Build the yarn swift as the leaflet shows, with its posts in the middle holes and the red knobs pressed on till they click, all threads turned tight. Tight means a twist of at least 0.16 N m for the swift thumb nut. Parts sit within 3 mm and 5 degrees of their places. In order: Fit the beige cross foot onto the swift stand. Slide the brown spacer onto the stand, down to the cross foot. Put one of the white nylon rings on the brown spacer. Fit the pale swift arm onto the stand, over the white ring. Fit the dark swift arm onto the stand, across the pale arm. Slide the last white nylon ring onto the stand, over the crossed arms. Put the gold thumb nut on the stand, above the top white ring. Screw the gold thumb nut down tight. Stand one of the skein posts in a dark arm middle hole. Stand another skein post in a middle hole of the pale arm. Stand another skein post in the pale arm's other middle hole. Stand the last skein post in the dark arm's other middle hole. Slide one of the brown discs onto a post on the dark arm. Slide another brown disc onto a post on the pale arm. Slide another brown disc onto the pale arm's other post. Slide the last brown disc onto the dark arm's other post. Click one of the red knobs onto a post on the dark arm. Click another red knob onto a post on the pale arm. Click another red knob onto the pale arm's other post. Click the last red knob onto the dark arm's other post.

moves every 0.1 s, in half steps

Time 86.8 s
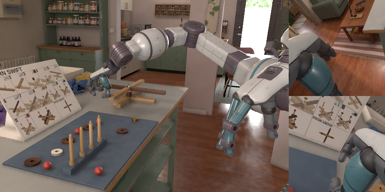C517 R448595549499600502416498554024t524527633i525590635m508554593e564520601 L560562379500600500590500545119t521514652i530370654m506370654e652538302

R478512411497468501500
R474512402497478501500e458468447
R472512393
R472512389499496502500
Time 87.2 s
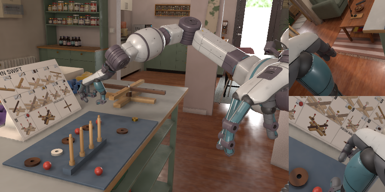C517 R443597530499600502408498540025t524527633i525590635m508554593e556514590 L560562379500600500590501545119t521514652i530370654m506370654e652538302

R472512389
R473512392
R473512392
R473512392
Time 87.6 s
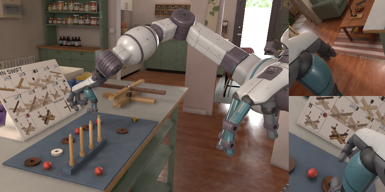C517 R438600507499600502408498539025t524527633i525590635m508554593e544507571 L560562379500600500590500545119t521514652i530370654m506370654e652538302

R472512389
R474514390e449506413
R474514390e450524425
R473514392e448546437
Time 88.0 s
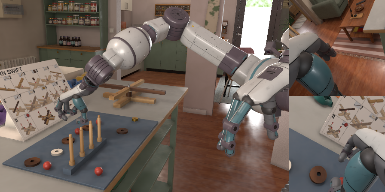C517 R432603484499600502408498539025t524527633i525590635m508554593e533508553 L560562379500600500589500545119t521514652i530370654m506370654e652538302

R472518393e445564443
R474526397e447572446
R479536418e458562452
R486542442e468556467
